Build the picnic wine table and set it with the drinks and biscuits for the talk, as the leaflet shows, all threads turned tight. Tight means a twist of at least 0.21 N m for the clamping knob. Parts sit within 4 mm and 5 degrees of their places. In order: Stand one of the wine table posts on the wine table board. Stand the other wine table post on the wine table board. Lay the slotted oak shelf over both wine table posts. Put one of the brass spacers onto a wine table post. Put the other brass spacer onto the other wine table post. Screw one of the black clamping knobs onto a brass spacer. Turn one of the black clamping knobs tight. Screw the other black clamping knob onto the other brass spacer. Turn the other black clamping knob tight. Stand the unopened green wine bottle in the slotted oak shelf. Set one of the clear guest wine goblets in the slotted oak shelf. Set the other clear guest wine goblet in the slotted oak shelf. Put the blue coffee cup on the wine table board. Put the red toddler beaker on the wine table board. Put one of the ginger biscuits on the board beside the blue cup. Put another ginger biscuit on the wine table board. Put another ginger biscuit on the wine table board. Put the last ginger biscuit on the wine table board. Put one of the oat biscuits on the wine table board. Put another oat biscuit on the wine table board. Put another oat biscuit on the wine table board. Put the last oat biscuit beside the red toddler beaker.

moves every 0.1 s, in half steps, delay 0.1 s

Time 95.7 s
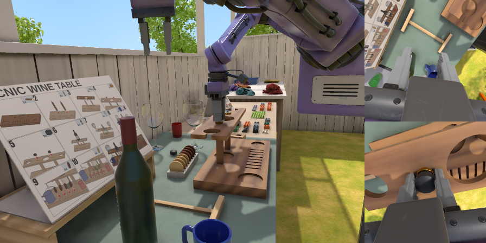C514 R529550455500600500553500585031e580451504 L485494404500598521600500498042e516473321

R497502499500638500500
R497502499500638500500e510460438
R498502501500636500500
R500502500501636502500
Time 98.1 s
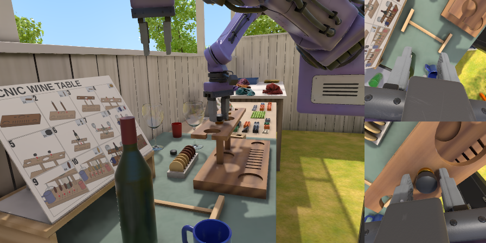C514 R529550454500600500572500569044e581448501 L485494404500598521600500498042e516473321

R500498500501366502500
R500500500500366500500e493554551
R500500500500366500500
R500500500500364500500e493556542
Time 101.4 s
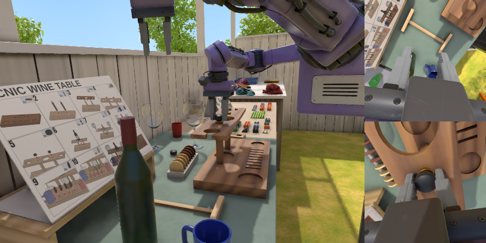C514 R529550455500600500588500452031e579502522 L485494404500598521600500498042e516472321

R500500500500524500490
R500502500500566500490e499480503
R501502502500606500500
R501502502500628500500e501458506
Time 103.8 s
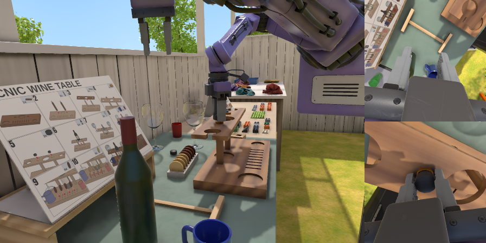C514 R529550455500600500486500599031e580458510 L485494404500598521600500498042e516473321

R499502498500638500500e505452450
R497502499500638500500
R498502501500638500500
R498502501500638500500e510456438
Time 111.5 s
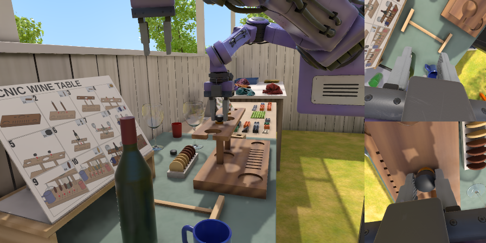C514 R529550454500600501417499556031e579467516 L485494404500598521600500498042e516473321

R499504498498642501500e504448469
R499502498498642501500
R499502498498642501500e504450461
R499502498499642498500
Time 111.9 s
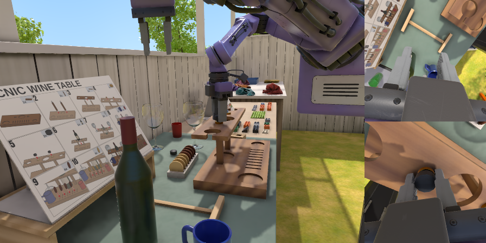C514 R529550454500600500474499597031e579460512 L485494404500598521600500498042e516472321

R499502498499632498500e504454457
R499502498499608498500
R497502499500582500500
R499502498498560501500
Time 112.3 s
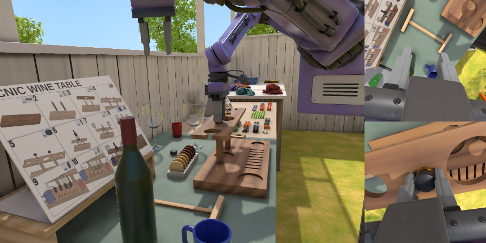C514 R529550454500600500548500588031e580451504 L485494404500598521600500498042e516472321

R497502499498546501500e502486483
R499502498500536500500
R497502499500526500500
R499502498500516500500
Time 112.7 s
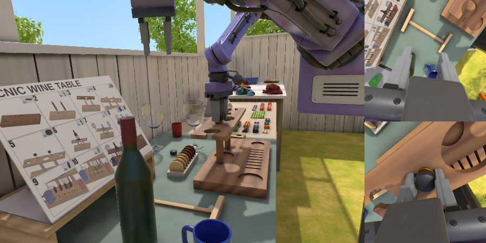C514 R529550454500600500574500567031e581448500 L485494404500598521600500498042e516472321

hold
hold
hold
R500500500500500500500
hold
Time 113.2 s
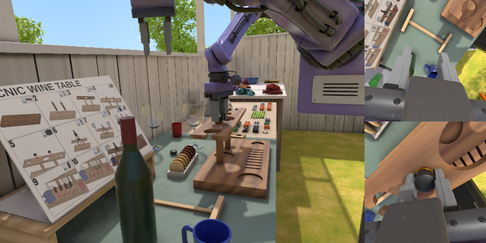C514 R529550454500600500577500564031e581447499 L485494404500598521600500498042e516472321

hold
hold
R500500500500500500521
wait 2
R500500500
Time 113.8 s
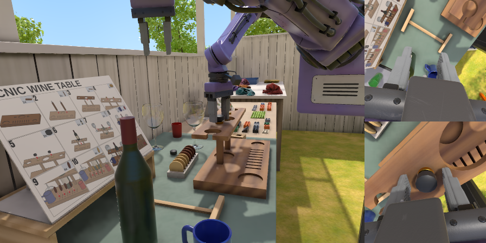C514 R529550454500600500577500564052e581447500 L485494404500598521600500498042e516472321

R500496500
R496476502
R490458507501500502500
R469452528504496503500
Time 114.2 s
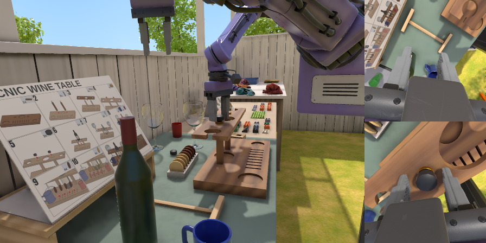C514 R529549455500600500577500564052e581447500 L485494404500598521600500498042e516472321

R447464549506492506500e505504518
R425492572508486507500e488528524
R411522588508482507500e475548525
R407548593508480507500e465562523
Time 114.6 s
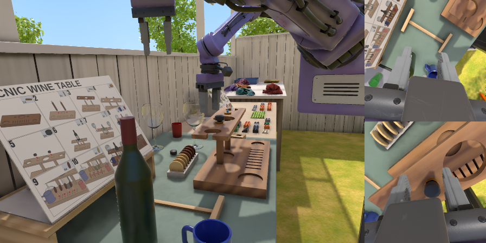C514 R518544465496600504572500569052e581449503 L485494403500598521600500498042e516472321

R408566595508480507500e460574523
R415578591506478508500
R420588588506478508500
R428596586506478508500
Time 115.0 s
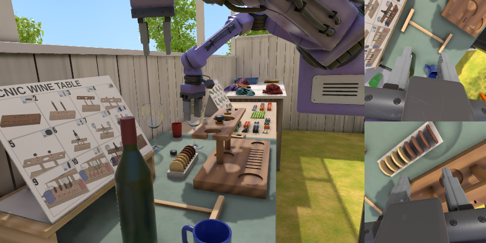C514 R503556480492599507563500577052e575462507 L485494404500598521600500498042e516472321

R432604582505478509500
R439608580505476509500e475600513
R445606575505478509500e478604510
R455592565504480507500
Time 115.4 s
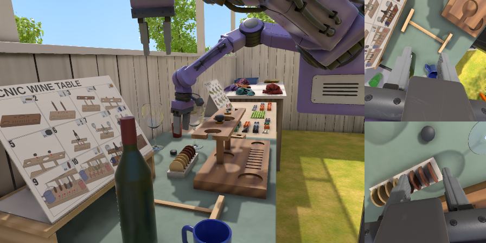C514 R492573493488599508553500585052e570478509 L485494403500598521600500498042e516472321

R467572549503486505500
R479544529503490505500
hold
hold
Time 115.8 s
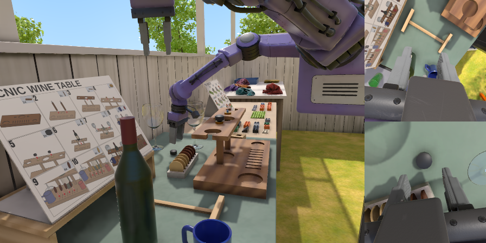C514 R488583500485599508547500588052e568488509 L485494404500598521600500498042e516472321

hold
hold
R498504501
R487524505498498501500
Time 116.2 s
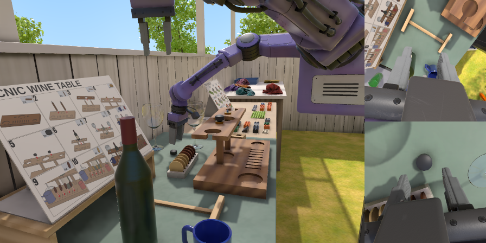C514 R488583500484598508547500588052e568488508 L485494404500598521600500498042e516472321

R478548510
R478566510
R485570506499498498500
R492558502
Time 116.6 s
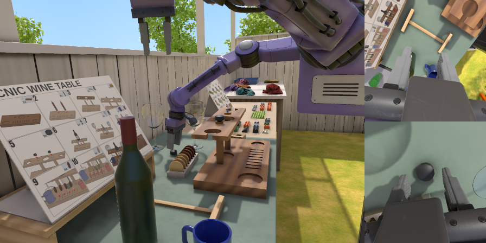C514 R484592501485599507546501589052e566497504 L485494404500598521600500498042e516472321

R498544501
R500524500
R500512500501500502500
hold
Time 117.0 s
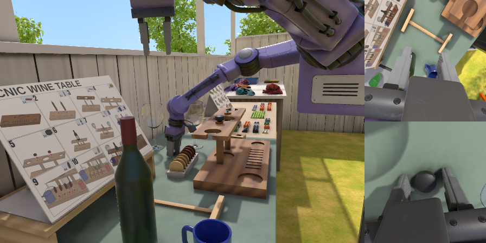C514 R484597501485599507545501589052e566503502 L485494404500598521600500498042e516472321

hold
hold
R500500500500500500460
R501500502500500500460
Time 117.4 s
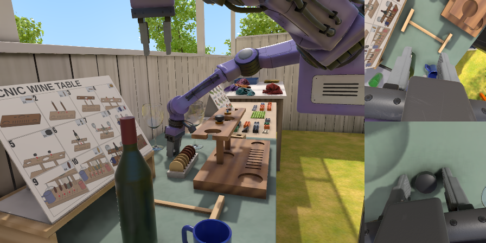C514 R484598501484599507545500589035e566503502 L485494404500598521600500498042e516472321

R501500502500500500465
hold
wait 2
R502496499
R504474495500498500500
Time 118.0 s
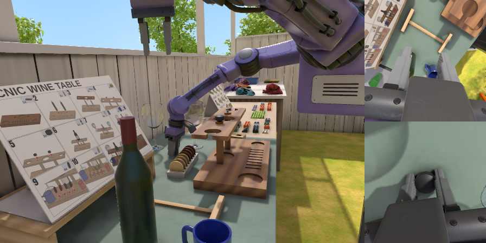C514 R484598501484599507545500589031e566503502 L485494404500598521600500498042e516472321

R511446492500492500500e508448532
R525416482500484500500e517416550
R539396472499476498500e527400554
R551386464501470497500e534392550
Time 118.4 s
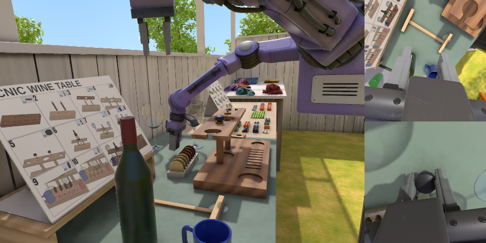C514 R487586499484598507539500592031e568491508 L484494404500598521600500498042e516472321

R558384460501466497500e540396545
R563384462501464497500e548402543
R568388466500464496500e556410541
R575390471498462496500e564418543
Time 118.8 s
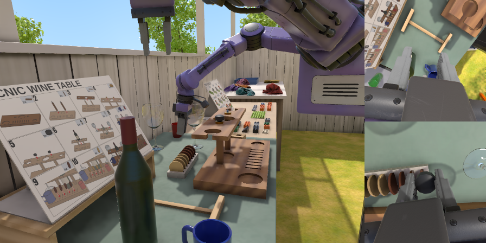C514 R497567493483599504520499598031e576473516 L485494403500598521600500498042e516473321

R583394476499462498500e573422543
R589398484499464498500e582432547
R595404490500466500500
R598410497499466498500
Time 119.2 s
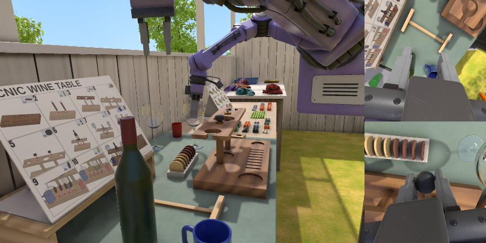C514 R509552490483599501502499600031e585464522 L485494404500598521600500498042e516472321

R603414502497466499500
R608422503497466499500e611476547
R611432504497466499500e615488545
R606456502499468498500e603502540
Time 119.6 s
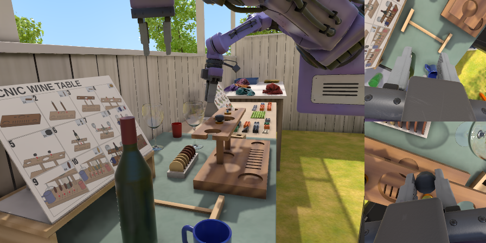C514 R529537490483598496480500598031e608456532 L485494404500598521600500498042e516472321

R592482503499472498500
R566512501499480498500
R538532500
R518530500
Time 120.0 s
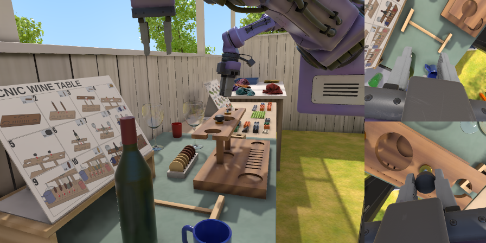C514 R542536490484598493467501594031e619458536 L485494404500598521600500498042e516473321

hold
hold
hold
hold
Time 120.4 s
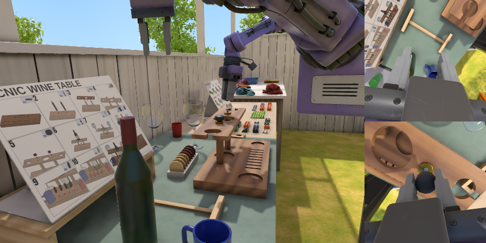C514 R542538490484599493467501594031e619458537 L485494404500598521600500498042e516472321

R500516500503500501500
R498534501
R499546498
R499544498e483518507
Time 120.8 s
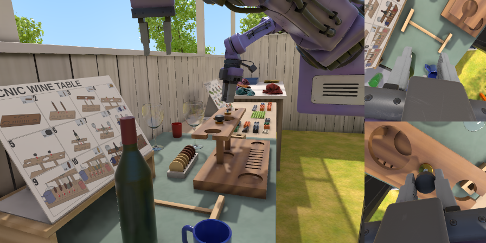C514 R542541490484599494467500594031e618459537 L485494404500598521600500498042e516472321

R500530500
hold
hold
R502500499
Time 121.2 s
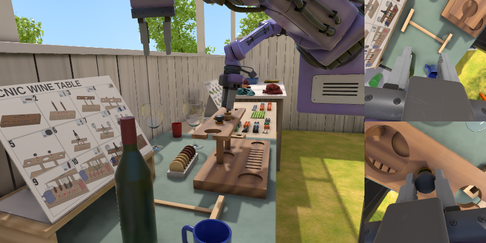C514 R542546490484599494467500594031e616461537 L485494404500598521600500498042e516472321

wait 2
R500502500
R500506500
R500512500
R499514498
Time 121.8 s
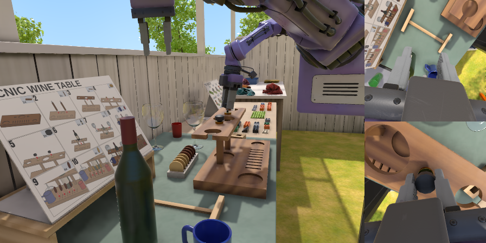C514 R542547490484599494467500594031e615461537 L485494404500598521600500498042e516472321

R499514498
hold
hold
hold
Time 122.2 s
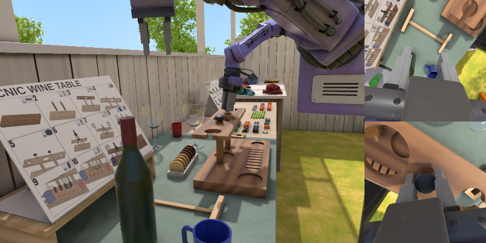C514 R542549490484599494467500594031e614462537 L485494404500598521600500498042e516472321

R501500502500502500500
R501500502500516500500
R501500502500530500500
R501500502500542500500
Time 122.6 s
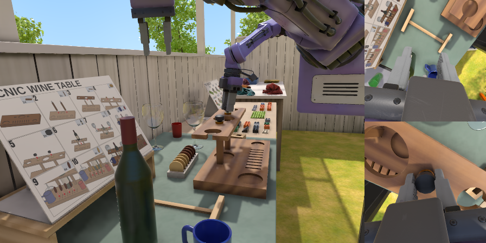C514 R542549490483599495474500596031e614461537 L485494404500598521600500498042e516472321

R500500500500548500500e491480487
R500500500500550500500
R500500500499548498500
R500500500499548498500
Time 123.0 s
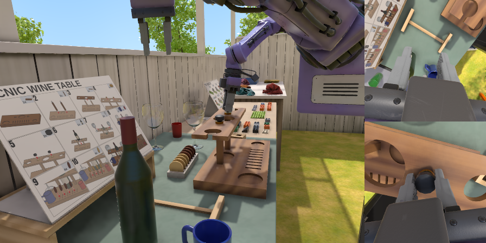C514 R542549490483599500501500600031e612457534 L485494404500598521600500498042e516472321

R500500500500548500500
R500500500500550500500e485476481
R503500501500548500500
R501500502499548498500
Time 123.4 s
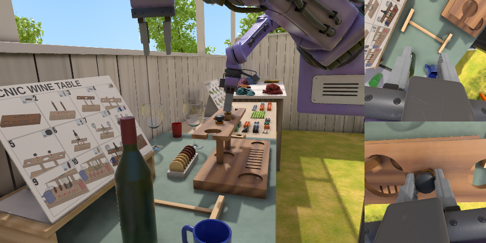C514 R542549490483599505529500596031e610453531 L485494404500598521600500498042e516472321

R501500502499548498500
R500500500499550498500
R500500500500550500500e481478474
R500500500500548500500
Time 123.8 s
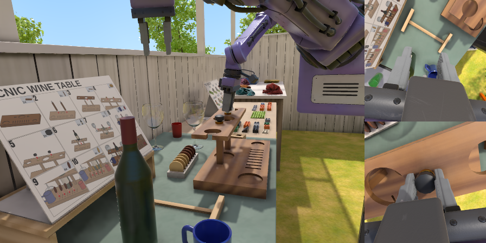C514 R542549490486599508552500585031e608450528 L485494404500598521600500498042e516472321

R500500500500548500500
R500500500500548500500
R500500500500550500500e483480473
R501500502500548500500
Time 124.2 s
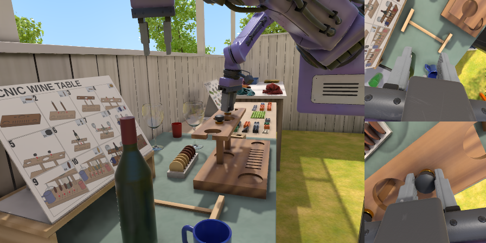C514 R542549491489599513576500565031e604445522 L485494404500598521600500498042e516472321

R503500501500548500500
R502500499500548500500
R500500500500546500500e486486474
R500500500499534498500
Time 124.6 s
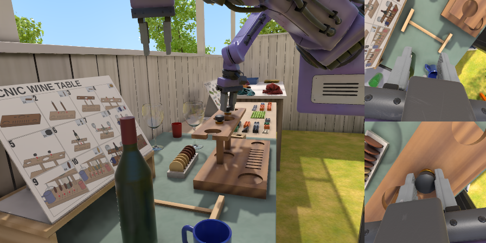C514 R542549491492599515590500544031e602443518 L485494404500598521600500498042e516472321

hold
hold
hold
hold
R500500500500500500513
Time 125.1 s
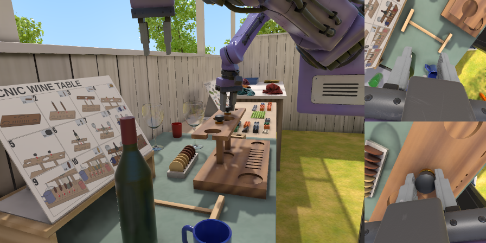C514 R542549491494599516594500534031e601442516 L485494404500598521600500498042e516472321

hold
hold
hold
R502500499497500499500
R502500499492500498500
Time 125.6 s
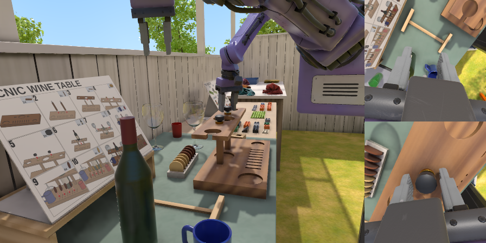C514 R542549491494599516594500533044e601442516 L485494404500598521600500498042e516472321

R502500499486500494500
R502500499480500492500
R502500499480500492500
R502500499483500493500
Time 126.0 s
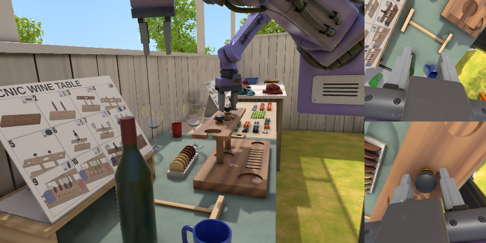C514 R543549490498600506594500533044e603445521 L485494404500598521600500498042e516472321

R501500497486500496500
R499500498492500498500
hold
hold
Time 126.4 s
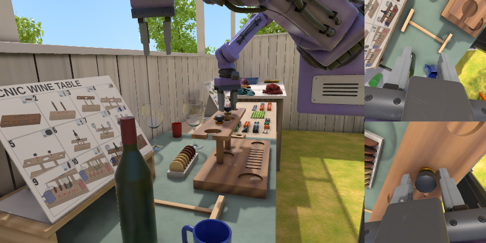C514 R543549490500600500594500533044e604447523 L485494404500598521600500498042e516472321

hold
R502500499500456500500e503520519
R502500499500410500500
R500500500500374500500e509550543
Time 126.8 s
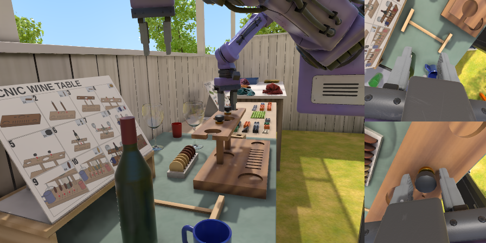C514 R543549490500600500590500544044e604448524 L485494403500598521600500498042e516472321

R501500502500364500500
R501500502500362500500e509552538
R500498500500362500500
R500500500500362500500e508550532
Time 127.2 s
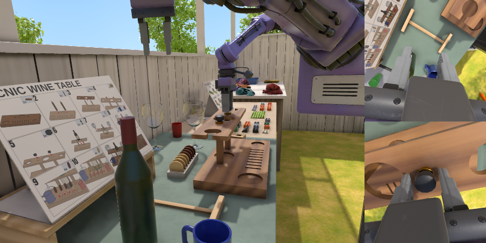C514 R543549490500600500523500597044e606458532 L485494404500598521600500498042e516472321

R500500500498362501500
R500500500498362501500e507548526
R500500500498362501500
R500500500501362502500e504544520
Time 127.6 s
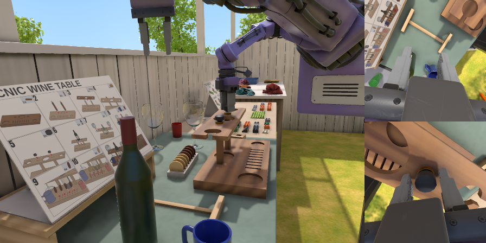C514 R543549490500600500446501584044e607466536 L485494404500598521600500498042e516472321

R500500500501362502500
R500500500501362502500
R500500500500362500500e506540515
R501500502500362500500
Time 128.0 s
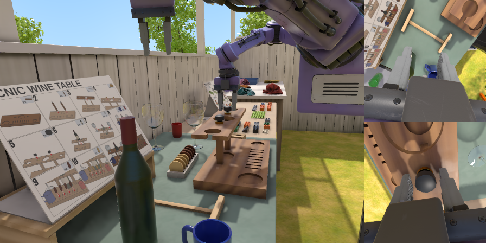C514 R543549490500600500402500520044e607472539 L485494404500598521600500498042e516472321

R501502502500362500500
R501500502500360500500e503536510
R500500500500360500500
R500500500500362500500e502538508
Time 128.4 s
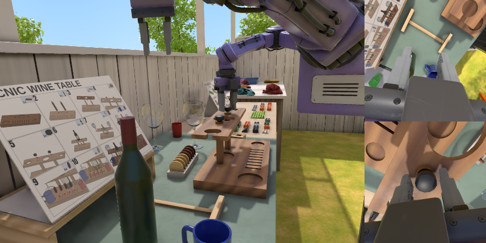C514 R543549490500600500418500442044e608478541 L485494404500598521600500498042e516472321

R500500500498362501500
R500500500498362501500
R500500500498362501500e503536505
R500500500501362502500
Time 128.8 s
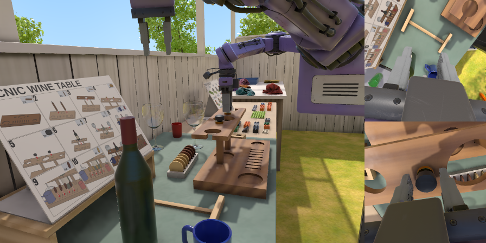C514 R543549490500600500484500401044e608484542 L485494404500598521600500498042e516472321

R500500500501362502500
R500500500500360500500e498534501
R500500500500368500500
R500502500500406500500
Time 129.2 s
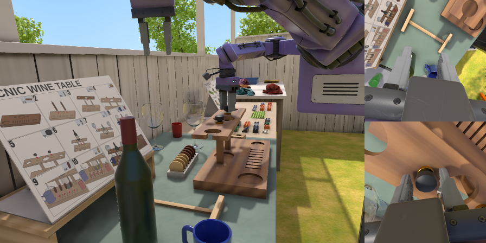C514 R543549490500600500560500420044e608489542 L485494404500598521600500498042e516472321

R500500500500450500500
hold
hold
hold
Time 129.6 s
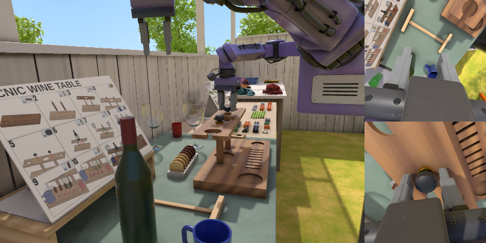C514 R543549490500600500576500435044e608491542 L485494404500598521600500498042e516472321

R500500500500500500460
R500500500500500500460
R500500500500500500461
hold
R500500500500508500500
